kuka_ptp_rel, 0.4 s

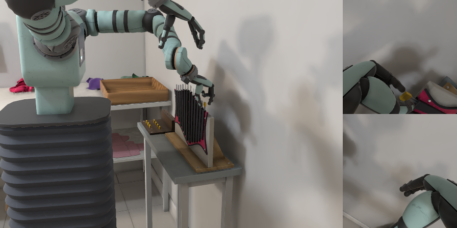R joints 134 113 -108 133 -114 86 -159, 359 -336 483, 0 0 -100, 100 0 0, 81, tips 13 -10 103, 18 89 104, 3 90 105. L joints 97 14 -97 83 86 -99 136, 498 -53 245, 7 13 -99, -98 -19 -9, 10, tips 12 -23 105, 13 -56 106, 6 -35 59. Torso joints 361. Base. Camera 201 -1249 581, 14 95 -29, 99 -15 0

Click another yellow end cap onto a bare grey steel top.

L: PTP_REL {A1 1.83, A2 1.05, A3 1.14, A4 1.12, A5 2.25, A6 -1.32, A7 -0.20}
L: SET_middle({middle_x -0.8, middle_y -0.2, middle_z 1.8})
